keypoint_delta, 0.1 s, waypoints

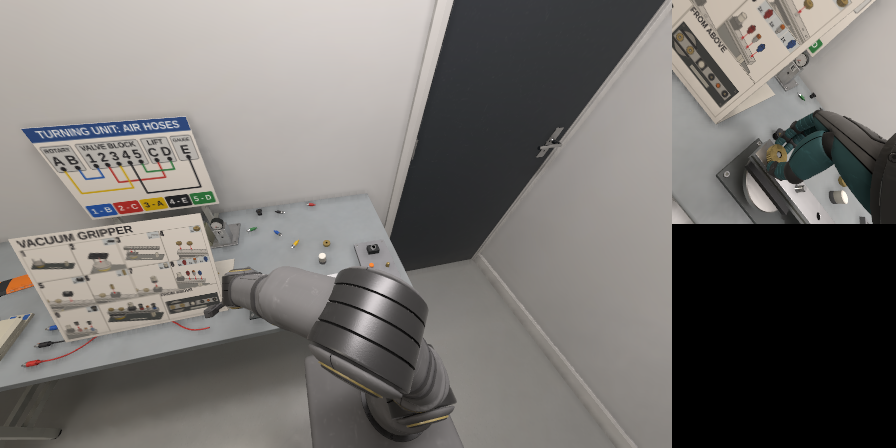R -234 583 300, -1 100 -2, -36 1 93, 21, tips 12 22 104, 18 56 105, 3 55 105. Base. Camera 1518, 0 72 69, 100 0 0

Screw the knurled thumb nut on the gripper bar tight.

R499499499471500520530499487t502512497i499490498m501493498 B501500500
